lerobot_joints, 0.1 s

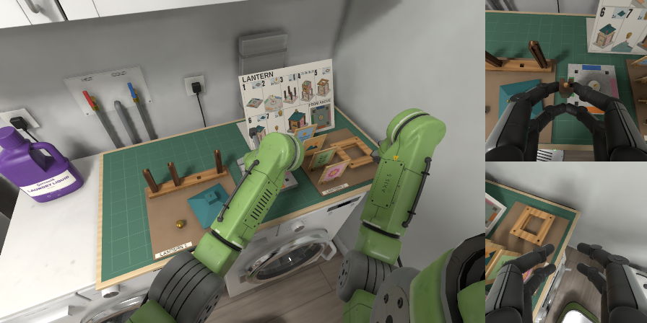R joints 35 -14 74 70 128 119 -115, 477 -531 199, 33 -47 -82, -82 -57 0, 34, tips 18 -25 146, 18 25 147, -18 25 147, -18 -25 147. L joints -45 7 67 38 115 111 -75, 569 -124 159, 57 11 -81, 20 -98 0, 13, tips 18 14 145, 18 -15 145, -18 -5 142, -18 5 142. Torso joints 739. Base. Camera 110 -16 715, 65 -11 -75, -17 -98 0
{"right_j1.pos": 34.5, "right_j2.pos": -14.4, "right_j3.pos": 73.8, "right_j4.pos": 70.5, "right_j5.pos": 128.2, "right_j6.pos": 118.9, "right_j7.pos": -114.5, "right_grip.pos": 27, "right_thumb_x.pos": 18.4, "right_thumb_y.pos": -24.7, "right_thumb_z.pos": 146.4, "right_index_x.pos": 18.4, "right_index_y.pos": 25.0, "right_index_z.pos": 146.8, "right_middle_x.pos": -18.4, "right_middle_y.pos": 25.0, "right_middle_z.pos": 146.8, "right_ring_x.pos": -18.4, "right_ring_y.pos": -25.2, "right_ring_z.pos": 146.5, "left_j1.pos": -45.5, "left_j2.pos": 7.3, "left_j3.pos": 67.3, "left_j4.pos": 37.9, "left_j5.pos": 115.0, "left_j6.pos": 110.6, "left_j7.pos": -74.9, "left_grip.pos": 10, "left_thumb_x.pos": 18.1, "left_thumb_y.pos": 14.0, "left_thumb_z.pos": 145.4, "left_index_x.pos": 18.4, "left_index_y.pos": -15.1, "left_index_z.pos": 145.4, "left_middle_x.pos": -18.4, "left_middle_y.pos": -4.8, "left_middle_z.pos": 142.0, "left_ring_x.pos": -18.4, "left_ring_y.pos": 5.2, "left_ring_z.pos": 141.9, "t1.pos": 738.8, "forward.pos": 0.0, "left.pos": 0.0, "turn_left.pos": 0.0}

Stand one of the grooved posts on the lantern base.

{"right_j1.pos": 34.5, "right_j2.pos": -14.4, "right_j3.pos": 73.8, "right_j4.pos": 70.5, "right_j5.pos": 128.2, "right_j6.pos": 119.0, "right_j7.pos": -114.5, "right_grip.pos": 27, "right_thumb_x.pos": 18.4, "right_thumb_y.pos": -24.7, "right_thumb_z.pos": 146.3, "right_index_x.pos": 18.4, "right_index_y.pos": 25.5, "right_index_z.pos": 146.3, "right_middle_x.pos": -18.4, "right_middle_y.pos": 25.5, "right_middle_z.pos": 146.3, "right_ring_x.pos": -18.4, "right_ring_y.pos": -24.9, "right_ring_z.pos": 147.3, "left_j1.pos": -48.8, "left_j2.pos": 11.1, "left_j3.pos": 64.0, "left_j4.pos": 35.8, "left_j5.pos": 114.1, "left_j6.pos": 110.5, "left_j7.pos": -71.4, "left_grip.pos": 0, "left_thumb_x.pos": 18.2, "left_thumb_y.pos": -9.2, "left_thumb_z.pos": 133.6, "left_index_x.pos": 18.4, "left_index_y.pos": 17.2, "left_index_z.pos": 128.3, "left_middle_x.pos": -18.4, "left_middle_y.pos": 16.4, "left_middle_z.pos": 129.1, "left_ring_x.pos": -18.4, "left_ring_y.pos": -16.2, "left_ring_z.pos": 129.6, "t1.pos": 738.8, "forward.pos": -0.1, "left.pos": 0.1, "turn_left.pos": 0.0}
